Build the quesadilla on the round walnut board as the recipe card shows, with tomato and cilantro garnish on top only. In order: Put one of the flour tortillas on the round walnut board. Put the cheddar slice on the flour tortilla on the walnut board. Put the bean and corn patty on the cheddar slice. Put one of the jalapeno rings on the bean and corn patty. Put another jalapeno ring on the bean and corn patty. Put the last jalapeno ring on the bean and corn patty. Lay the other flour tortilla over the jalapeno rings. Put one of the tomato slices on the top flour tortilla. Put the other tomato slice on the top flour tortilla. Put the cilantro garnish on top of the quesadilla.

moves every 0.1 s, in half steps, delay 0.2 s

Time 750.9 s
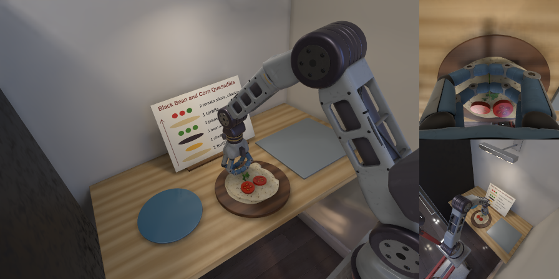C535 R505665427500600500587500549000t518493630i518506630m482507630r482494630e552544371

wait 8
Rt500501499
Rt500496500i500504500m500505500r500495500
Rt500485502i500516501m500517501r500483501
Rt500478501i500524501m500525501r500474501
Rt500480501i500522500m500521501r500478501
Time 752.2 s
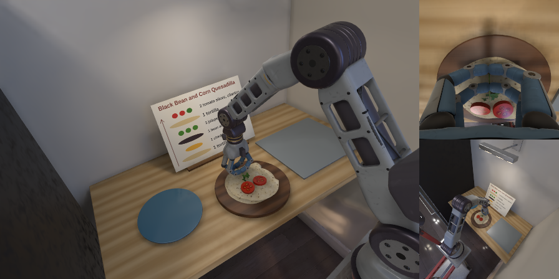C535 R505665427500600500587500549000t518492630i518506630m482507629r482493629e552544371

Ri500513500
R500498500r500495500
R500496500t500499500m500501500
R500492500
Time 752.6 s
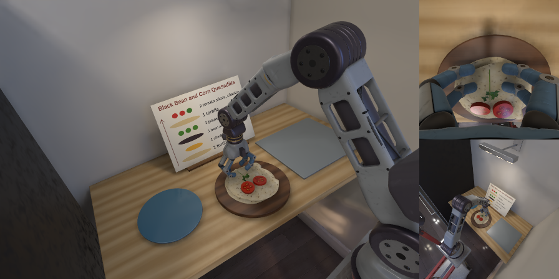C535 R505665427500600500587500549046t518468632i518530631m482532631r482468631e552544371

R500480500t500501499r500501500
R502464501
R508444498m500499500
R516430496
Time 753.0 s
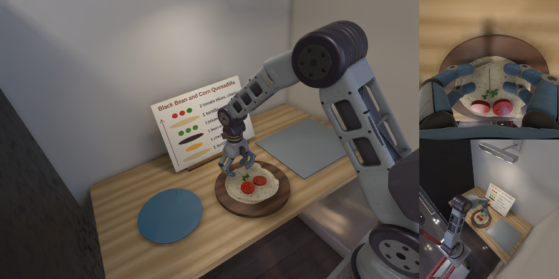C535 R505663427500600500587500549047t518468632i518531631m482532631r482468631e552543370

R536428486
R556440479
R571450474
R576454472
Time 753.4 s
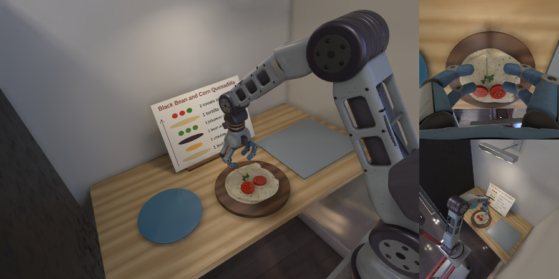C535 R510649425500600500587500549046t518469631i518531631m482531631r482468631e561536361

R576456472
R576456472
R576456472
R577456471
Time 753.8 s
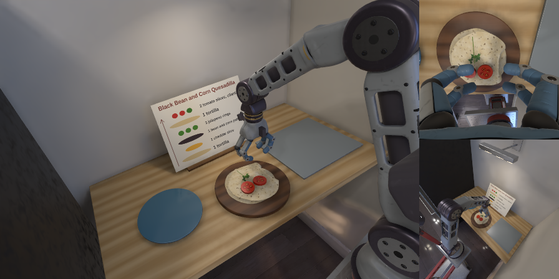C535 R523641420499600500587500549046t518469631i518531631m482531631r482469631e570532353

R576456472
R573458473
R549472482
hold
